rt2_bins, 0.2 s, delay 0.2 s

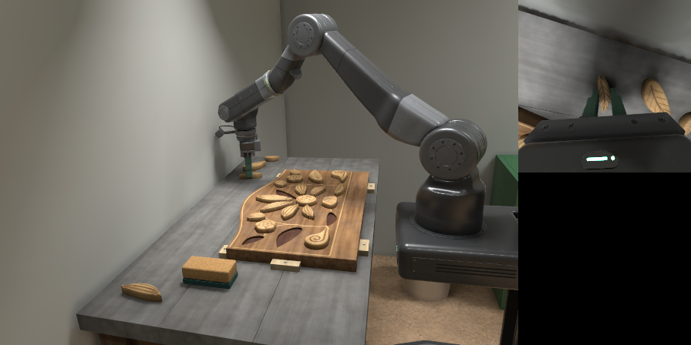R 642 -291 819, 0 0 -100, 34 -94 0, 20. Base. Camera 213 954 1259, 29 -90 -32, -96 -28 -7

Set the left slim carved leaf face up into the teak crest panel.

0 126 130 143 128 128 128 228 128 128 128
